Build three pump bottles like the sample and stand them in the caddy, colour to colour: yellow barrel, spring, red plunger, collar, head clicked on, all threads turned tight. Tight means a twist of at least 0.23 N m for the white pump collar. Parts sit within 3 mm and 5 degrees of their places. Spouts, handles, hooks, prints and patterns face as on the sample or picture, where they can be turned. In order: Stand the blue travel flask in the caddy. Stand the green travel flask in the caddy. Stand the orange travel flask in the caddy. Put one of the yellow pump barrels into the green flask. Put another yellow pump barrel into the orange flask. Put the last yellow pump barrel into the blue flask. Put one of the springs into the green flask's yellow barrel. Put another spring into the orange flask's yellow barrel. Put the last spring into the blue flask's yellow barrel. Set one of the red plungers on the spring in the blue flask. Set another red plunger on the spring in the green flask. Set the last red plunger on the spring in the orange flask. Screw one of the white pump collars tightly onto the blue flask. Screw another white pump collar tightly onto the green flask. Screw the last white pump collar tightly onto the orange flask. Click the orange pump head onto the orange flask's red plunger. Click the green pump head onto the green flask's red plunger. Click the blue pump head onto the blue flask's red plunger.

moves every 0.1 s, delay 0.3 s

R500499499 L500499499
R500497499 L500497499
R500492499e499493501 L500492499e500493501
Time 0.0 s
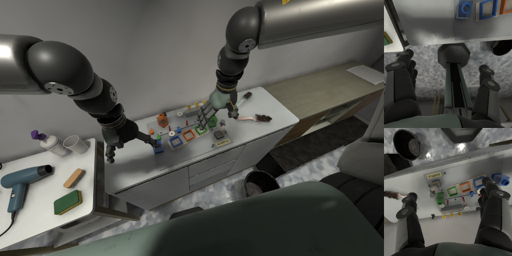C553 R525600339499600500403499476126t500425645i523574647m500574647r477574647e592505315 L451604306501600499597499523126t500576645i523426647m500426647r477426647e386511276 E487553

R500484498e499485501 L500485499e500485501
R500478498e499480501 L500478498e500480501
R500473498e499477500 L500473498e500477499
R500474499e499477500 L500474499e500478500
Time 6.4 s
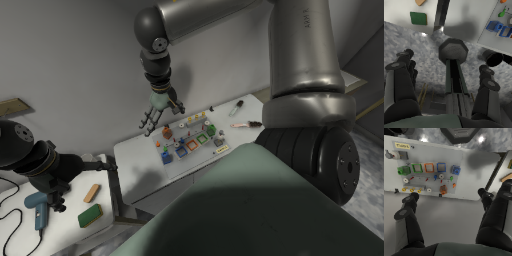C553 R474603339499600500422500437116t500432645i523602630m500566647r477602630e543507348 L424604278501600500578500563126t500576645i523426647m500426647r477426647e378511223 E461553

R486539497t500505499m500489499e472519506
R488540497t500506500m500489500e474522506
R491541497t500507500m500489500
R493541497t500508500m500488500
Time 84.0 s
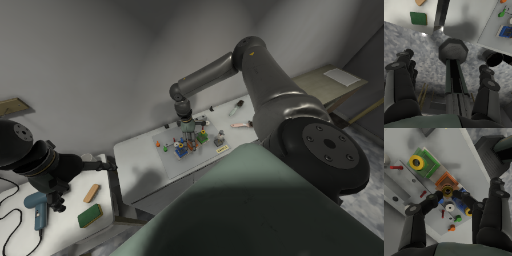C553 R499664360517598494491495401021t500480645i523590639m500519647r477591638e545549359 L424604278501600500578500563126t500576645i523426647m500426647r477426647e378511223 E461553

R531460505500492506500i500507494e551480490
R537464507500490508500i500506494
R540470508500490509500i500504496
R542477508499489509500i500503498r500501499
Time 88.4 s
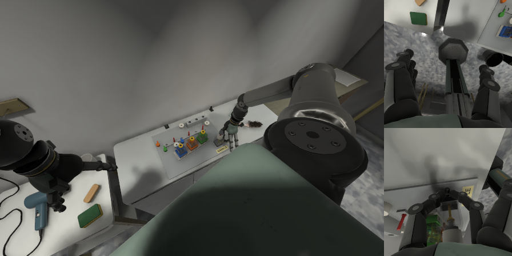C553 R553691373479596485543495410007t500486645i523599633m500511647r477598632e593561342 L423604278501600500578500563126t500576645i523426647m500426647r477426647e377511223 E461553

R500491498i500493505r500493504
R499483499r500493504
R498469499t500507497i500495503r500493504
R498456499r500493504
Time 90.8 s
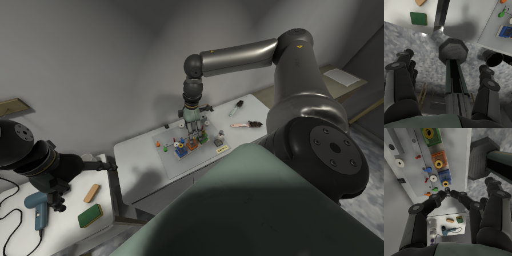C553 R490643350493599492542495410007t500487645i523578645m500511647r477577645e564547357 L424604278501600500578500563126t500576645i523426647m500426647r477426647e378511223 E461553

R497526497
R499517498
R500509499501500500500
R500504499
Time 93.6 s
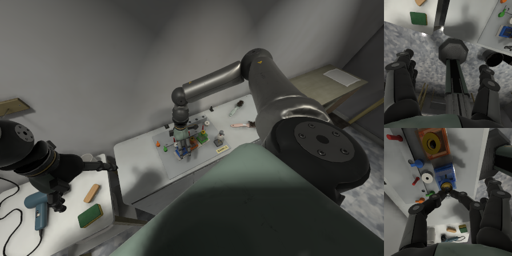C553 R483666348490599490543495410007t500487645i523578645m500511647r477577645e556559358 L424604278501600500578499563126t500576645i523426647m500426647r477426647e378511223 E461553

hold
hold
R500500498
hold
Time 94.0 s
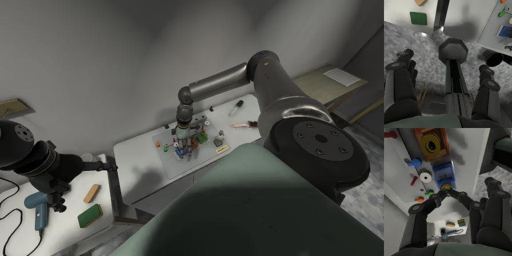C553 R483667348485598485543493410007t500487645i523578645m500511647r477577645e558559358 L424604278501600500578500563126t500576645i523426647m500426647r477426647e377511223 E461553

hold
R501498499t500503499m500493497
Rt500501500m500499500
Rt500499500m500501500
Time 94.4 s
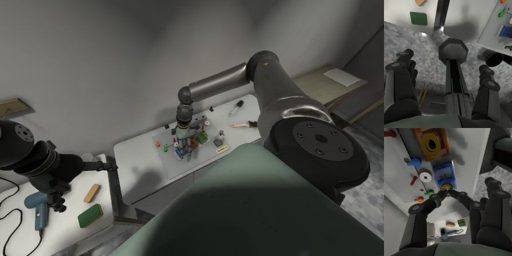C553 R483667348485598485543493410007t500487645i523578645m500511647r477577645e558559358 L424604278501600500578500563126t500576645i523426647m500426647r477426647e378511223 E461553

hold
Rt500499500m500501500
Rt500499500
R500498498t500495500m500504500
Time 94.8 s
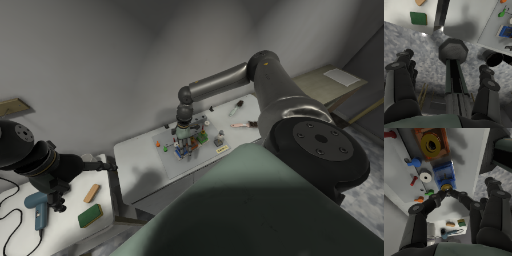C553 R483666348485598485543493410009t500486645i523578645m500513648r477577645e558559358 L424604278501600500578500563126t500576645i523426647m500426647r477426647e378511223 E461553

R500497498t500493499i500511494m500507499r500511494
R500493499t500494500i500515491m500506499r500514492
R500489500500501500500t500501500i500516491m500500499r500514492
R498489503501505499500t500501500i500515490m500499500r500513492
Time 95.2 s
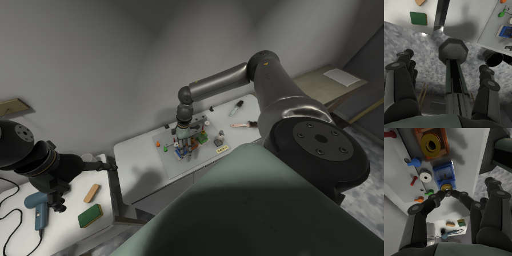C553 R483666348485598485543493410014t500483645i523578645m500515648r477578645e558559358 L424604278501600500578500563126t500576645i523426647m500426647r477426647e378511223 E461553

R495492507501510498500t500501500i500511492m500499500r500510493
R490496514501517496500i500507494r500509493
R486499519501523494500r500507495
R485503522501527493500
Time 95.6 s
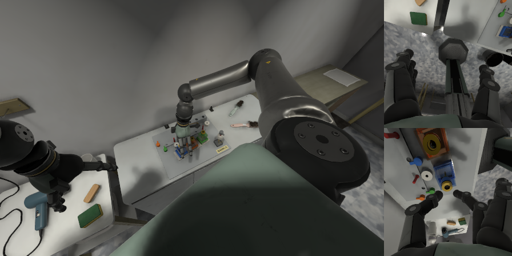C553 R482663349486598487538493408018t500481645i523597634m500517647r477594636e558558358 L424604278501600500578500563126t500576645i523426647m500426647r477426647e378511223 E461553

R484506523501528494500i500503498
R485511523500528494500
R486515522500527494500i500502498
R488520519499523494500
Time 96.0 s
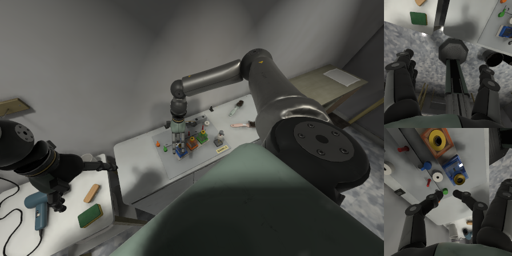C553 R476664359491599492498492400019t500481645i523601631m500518647r477602629e549560359 L424604278501600500578500563126t500576645i523426647m500426647r477426647e378511223 E461553

R490523516499519495500
R494522509500512497500e478512496
R497518503e486508497
R500511500501501500500
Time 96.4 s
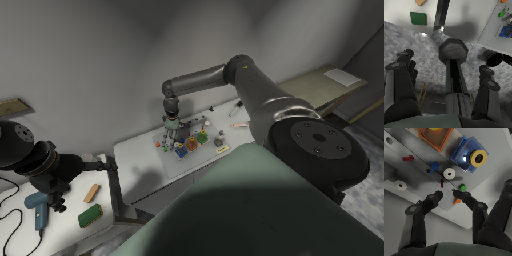C553 R471671368496600492466492406019t500481645i523603629m500518647r477603629e536566358 L424604278501600500578500563126t500576645i523426647m500426647r477426647e378511223 E461553

R501504499
R501501499
hold
hold
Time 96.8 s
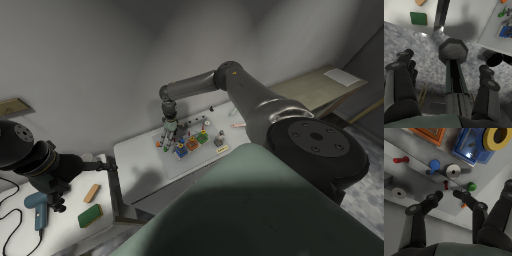C553 R470678369498600493458492409019t500481645i523603629m500518647r477602629e533568357 L424604278501600500578499563126t500576645i523426647m500426647r477426647e378511223 E461553

R500499499
hold
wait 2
R501506499
R501512499
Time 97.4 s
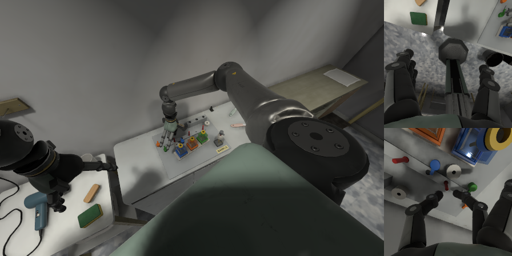C553 R470678369497600493459493409019t500481645i523603629m500518647r477602629e533568357 L424604278501600500578499563126t500576645i523426647m500426647r477426647e378511223 E461553

R501514499
R500512500500500501500t500502500m500498500
R500508499t500505500m500495500
R501504498
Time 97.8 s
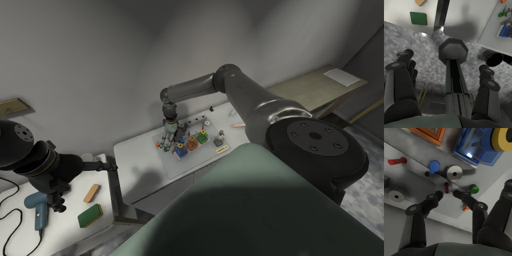C553 R470682370498600493458493409019t500481645i523603629m500518647r477603629e532570356 L424604278501600500578499563126t500576645i523426647m500426647r477426647e378511223 E461553

Rt500505500m500495500
R500499499t500505500m500495500
Rt500505500m500495500
Rt500505500m500495500
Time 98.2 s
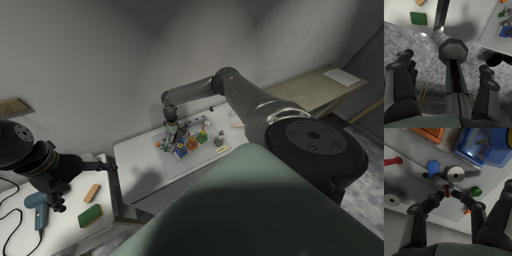C553 R470685369497600493459492409010t500485645i523603629m500513647r477603629e531572356 L424604278501600500578499563126t500576645i523426647m500426647r477426647e378511223 E461553

Rt500505498i500499501m500491496
Rt500516492i500495504m500475486r500495504
Rt500525485i500494505m500461473r500494505
Rt500528482i500494505m500459469r500494505
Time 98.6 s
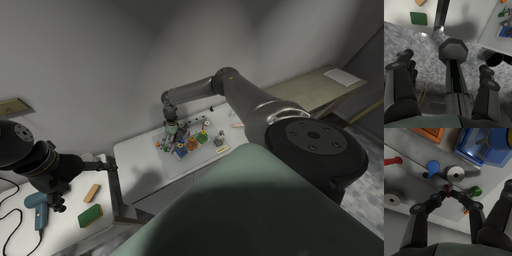C553 R470685370497600493459492409005t500488645i523603629m500511648r477603629e531572356 L424604278501600500578499563126t500576645i523426647m500426647r477426647e378511223 E461553

Rt500526484i500494505m500461472r500494505
Rt500520489i500494505m500468480r500494505
R501498499t500514493i500493505m500476487r500493505
R501491499t500512495i500493504m500479489r500493504
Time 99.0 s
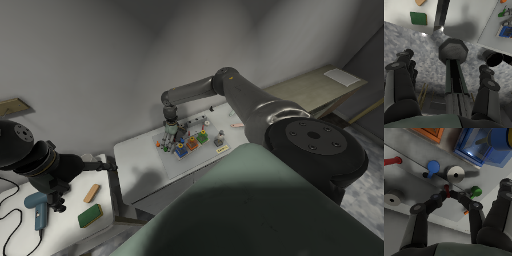C553 R470685370497600493459492409001t500490644i523596634m500509646r477596634e531572356 L424604278501600500578499563126t500576645i523426647m500426647r477426647e378511223 E461553

R501482498i500494504r500494504
R504467494i500493504r500493504
R508455487i500493504r500493504
R514449477t500515493i500495502m500477488r500495503
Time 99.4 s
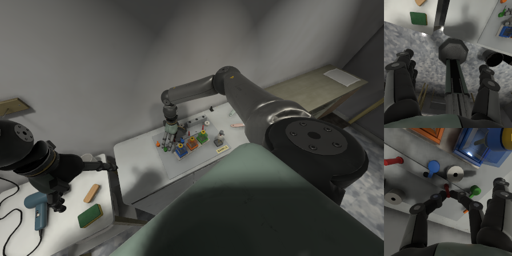C553 R470681369497600493459492409002t500489644i523588640m500509646r477588640e533570356 L424604278501600500578499563126t500576645i523426647m500426647r477426647e378511223 E461553

R520452467t500518491i500497502m500473485r500496502e528476504
R523461462t500521489i500497501m500469481e526481502
R523475463t500523487i500496502m500465477e522489500
R517490471t500525485i500498501m500462473r500499500
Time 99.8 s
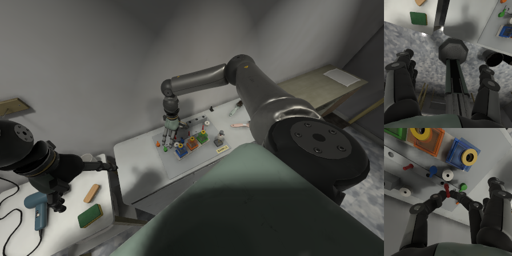C553 R475661360496600493459492409002t500489644i523582643m500509646r477582644e545560359 L424604278501600500578499563126t500576645i523426647m500426647r477426647e378511223 E461553

R510500482t500528483i500498501m500459469r500499500
R504504492t500525485m500461473r500498501
R501504497t500520489i500497501m500468480r500496502
Rt500514493i500497501m500476487r500495502
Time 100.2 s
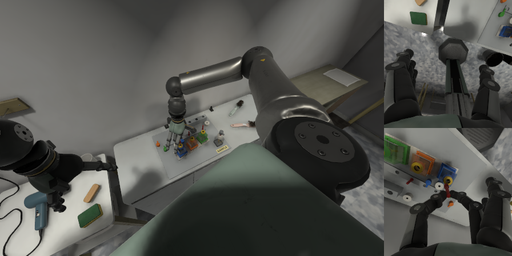C553 R483656349496600493459492409001t500490644i523579645m500509646r477580644e553557359 L424604278501600500578499563126t500576645i523426647m500426647r477426647e378511223 E461553

R501500498t500512495m500479489r500497501
hold
Rr500501499
Rt500513494i500501499
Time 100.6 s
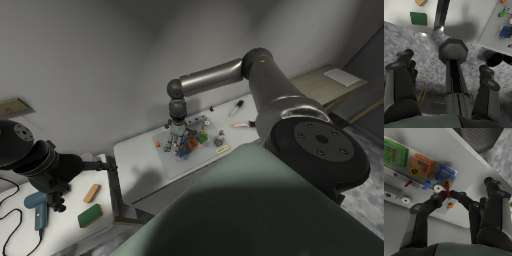C553 R483657348496600493459492409002t500489644i523576646m500509646r477575646e553558358 L424604278501600500578500563126t500576645i523426647m500426647r477426647e378511223 E461553

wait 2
R500500499
R499501500499500503500
R499502500
R500503499500500502500
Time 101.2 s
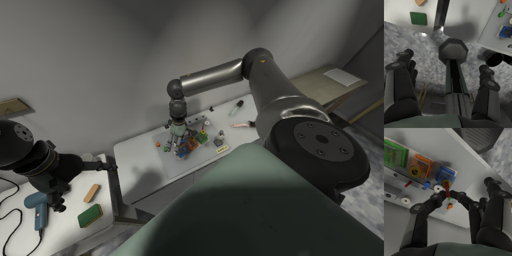C553 R483657348497600493459492409002t500489644i523577645m500509646r477576645e553558358 L424604278501600500578500563126t500576645i523426647m500426647r477426647e378511223 E461553

R501504499
R501504499
R500504499
R500504499
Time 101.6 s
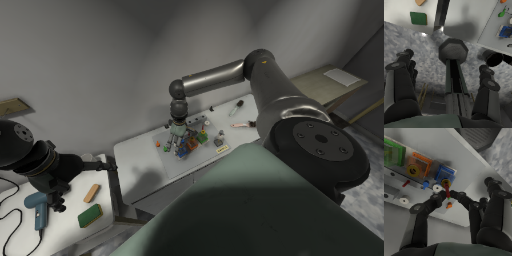C553 R482658348493599492459490409002t500489644i523577645m500509646r477576645e555559358 L424604278501600500578500563126t500576645i523426647m500426647r477426647e378511223 E461553

R500505499
R501505498
R501505499t500516492i500501500m500475486r500501500
R501505499t500519490m500471483
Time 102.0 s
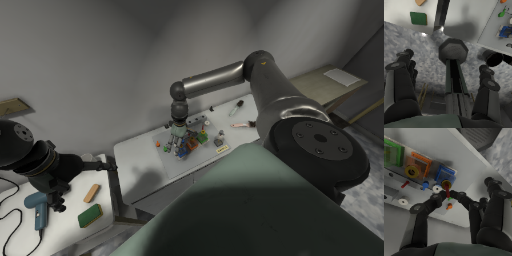C553 R483660348493599492459490409002t500489644i523577645m500509646r477576645e555560358 L424604278501600500578499563126t500576645i523426647m500426647r477426647e378511223 E461553

R500504499t500522488m500467479
Rt500524486m500463475
Rt500526484m500460471
Rt500527483m500459469
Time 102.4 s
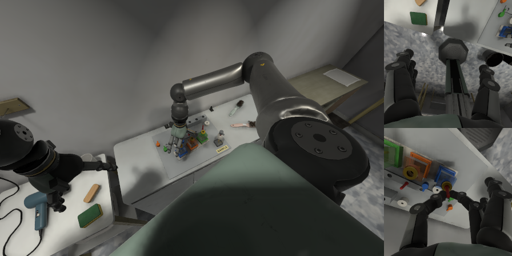C553 R483662348493599492459490409002t500490644i523578645m500509646r477577645e554561358 L424604278501600500578499563126t500576645i523426647m500426647r477426647e378511223 E461553

Rt500525486i500499500m500461473
R501499499t500513494m500478489
Rt500499500i500501500m500499500
Ri500501500m500501500
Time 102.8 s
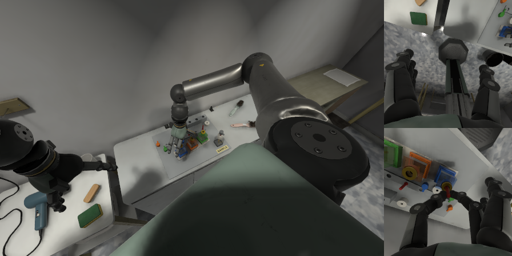C553 R483663348493599492459490409001t500490644i523578645m500509646r477577645e554561358 L424604278501600500578499563126t500576645i523426647m500426647r477426647e378511223 E461553

R500499499t500499500
hold
Rt500499500m500500499
Rt500495500i500501499m500504500r500502499
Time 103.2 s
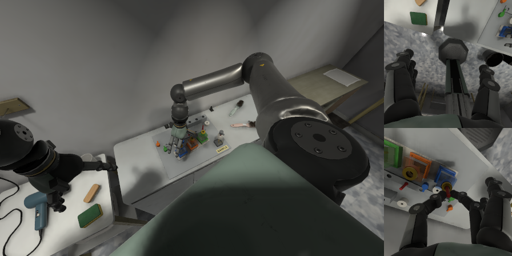C553 R483663348493599492459490409006t500488644i523578645m500512647r477577645e554561358 L424604278501600500578500563126t500576645i523426647m500426647r477426647e378511223 E461553

R500498499t500492500i500512493m500507499r500513493
Rt500492500i500516491m500506500r500517491
R500498499t500496500i500517490r500516490
R501494498t500498501i500514490m500501501r500513491
R501488499i500509493r500506495
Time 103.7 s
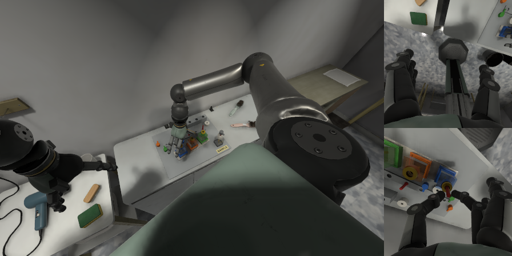C553 R483662348493599492459490409018t500481644i523590639m500517646r477591639e554561358 L424604278501600500578500563126t500576645i523426647m500426647r477426647e378511223 E461553

R502482504500502500500i500506495
R504476512500504500500i500504497r500504496
R509478524500507499500r500504496
R513487539500511498500
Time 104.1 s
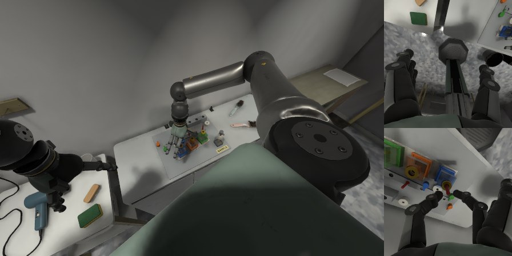C553 R483658349493599492458490410020t500480645i523600631m500518647r477598633e556559358 L424604278501600500578499563126t500576645i523426647m500426647r477426647e378511223 E461553

R516501545500514498500
R516513546501514499500e501501500
R515525542501512499500
R513535536500511498500
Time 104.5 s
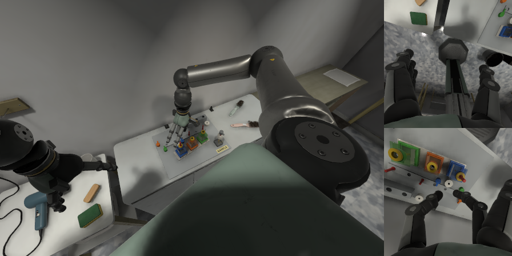C553 R488653365494600493444491417020t500480645i523603629m500518647r477602629e560556358 L424604278501600500578499563126t500576645i523426647m500426647r477426647e378511223 E461553

R509540525500508499500
R505538514501505500500
R503530506
R501520501
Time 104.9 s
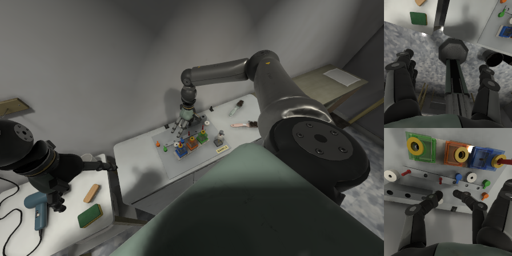C553 R494669381495600493431491428020t500480645i523603629m500518647r477602629e557561357 L424604278501600500578500563126t500576645i523426647m500426647r477426647e378511223 E461553

R500511499501500500500
R500506498
hold
R500500499
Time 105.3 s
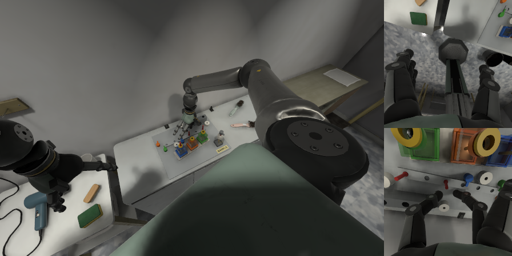C553 R494677382495600494430492429020t500480645i523603629m500518647r477602629e554566357 L424604278501600500578500563126t500576645i523426647m500426647r477426647e378511223 E461553

hold
hold
hold
hold
hold
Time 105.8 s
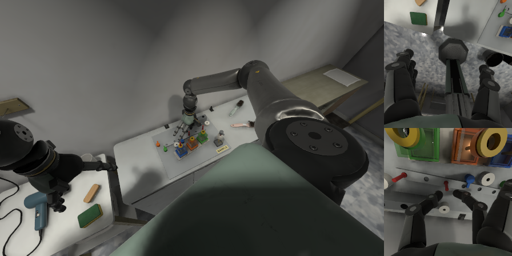C553 R494678382495600494430492429020t500480645i523603629m500518647r477602629e554567357 L424604278501600500578500563126t500576645i523426647m500426647r477426647e378511223 E461553

hold
R501505499
R501512499
R501514499
R500511499t500502500m500497500
R500507499t500506500m500494500
R500504498
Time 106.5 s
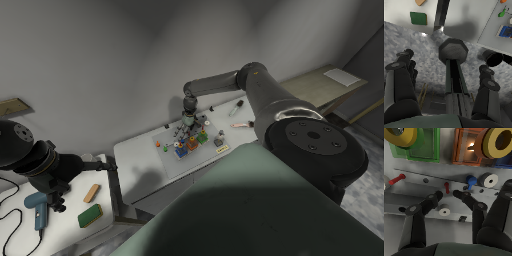C553 R494682383495600494430492429020t500480645i523603629m500518647r477602629e552569357 L424604278501600500578500563126t500576645i523426647m500426647r477426647e378511223 E461553

Rt500506500m500494500
Rt500506500m500494500
Rt500506500m500494500
Rt500501499m500498499
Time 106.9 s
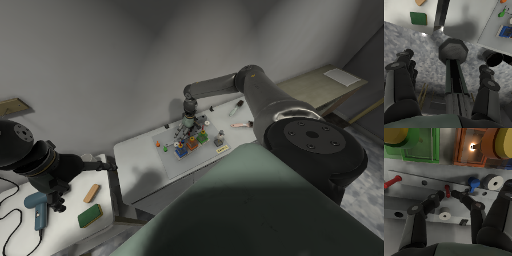C553 R494685383495600494430492429009t500485645i523603629m500512647r477602629e551570356 L424604278501600500578500563126t500576645i523426647m500426647r477426647e378511223 E461553

Rt500511495i500498501m500482491r500498502
Rt500521488i500496504m500466478r500496504
Rt500529482i500494505m500458468r500494505
Ri500494505m500459469r500494505
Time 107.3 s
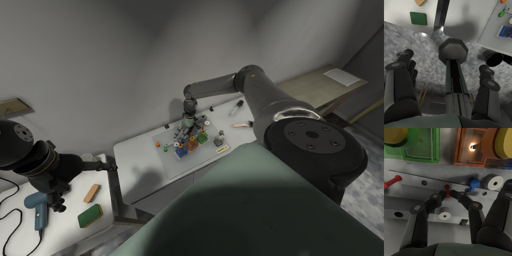C553 R494685383495600494430492429004t500488645i523602630m500510647r477602629e552570356 L424604278501600500578500563126t500576645i523426647m500426647r477426647e378511223 E461553

Rt500528483i500494505r500494505
Ri500494505r500494505
R501498499i500493505r500493505
R501491499
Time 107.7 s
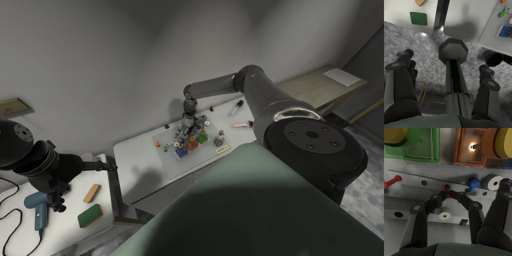C553 R494685383495600494430492429001t500490644i523596635m500508646r477596635e552570356 L424604278501600500578500563126t500576645i523426647m500426647r477426647e378511223 E461553

R501481499
R504466497i500497502r500496503e511481502
R510452494i500497502r500495503e521474501
R521447488e534473497
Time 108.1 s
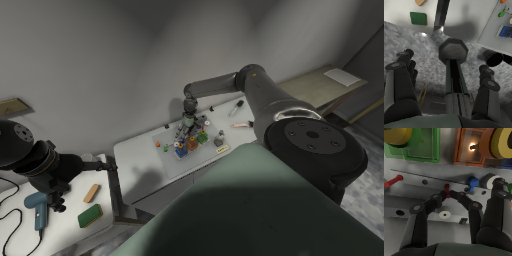C553 R495680382495600494430492429001t500490644i523589640m500508646r477589640e553569357 L424604278501600500578500563126t500576645i523426647m500426647r477426647e378511223 E461553

R532451483r500499500e541477493
R539462480r500499500
R540476480r500498501
R531491484
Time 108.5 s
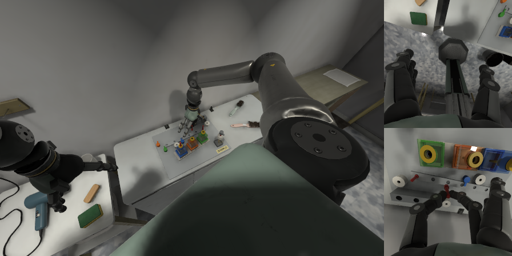C553 R505658378494600495430493429001t500490644i523586642m500508646r477585642e568557355 L424604278501600500578500563126t500576645i523426647m500426647r477426647e378511223 E461553

R517503490r500496502
R507506495
R501504498
hold
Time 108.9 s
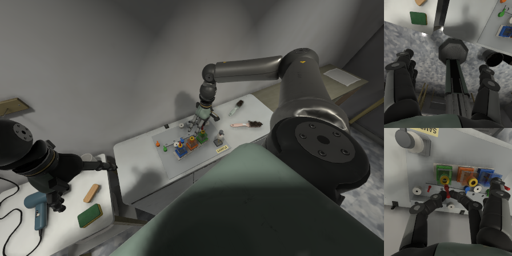C553 R516655373494600495430492429001t500490644i523586642m500508646r477582643e581555350 L423604278501600500578500563126t500576645i523426647m500426647r477426647e377511223 E461553

Rr500498501
hold
hold
hold
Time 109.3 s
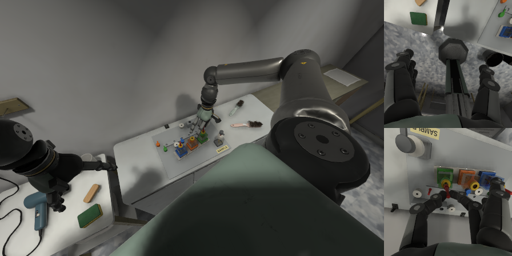C553 R516657372495600494430492429001t500490644i523586642m500508646r477580644e582555350 L424604278501600500578500563126t500576645i523426647m500426647r477426647e378511223 E461553

hold
hold
hold
hold
hold
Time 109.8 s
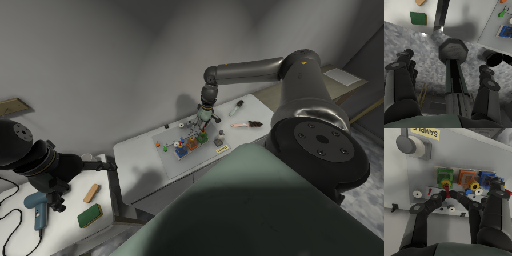C553 R516657372495600494430492429001t500490644i523586642m500508646r477579645e582555350 L424604278501600500578500563126t500576645i523426647m500426647r477426647e378511223 E461553

hold
R501500499500500501500
R502500500499500503500
R502501500498500503500
R501503499
R500504498
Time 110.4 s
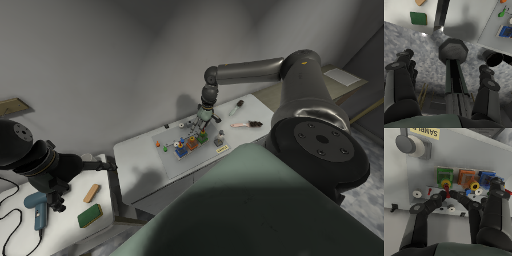C553 R517657372493600494431490429001t500490644i523586642m500508646r477579645e583555349 L424604278501600500578500563126t500576645i523426647m500426647r477426647e378511223 E461553

R500504498
R499504499
R500504499
R500504498
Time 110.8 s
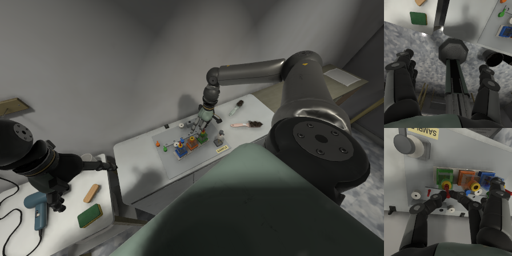C553 R517659372492599492431489429001t500490644i523586642m500508646r477579645e583556349 L424604278501600500578500563126t500576645i523426647m500426647r477426647e378511223 E461553

R501505498
R501505499
R500505499
R500504499
